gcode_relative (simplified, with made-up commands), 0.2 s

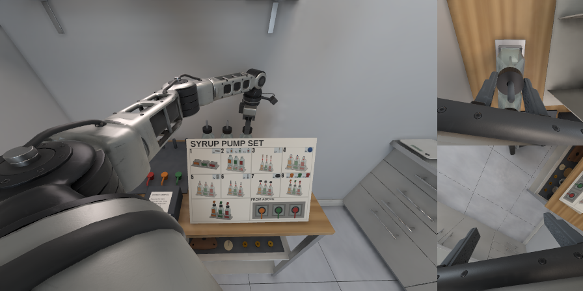R 371 -284 432, 0 0 -100, 0 100 0, 110. L 584 353 188, 0 0 -100, -87 -50 0, 41. Base. Head 44 40. Camera 101 60 545, 55 54 -64, 70 -71 0

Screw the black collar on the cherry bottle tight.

T2 G91 G1 X-0.3 Y-0.2 Z-2.0 A0.0 B0.0 C-3.9 S33.1
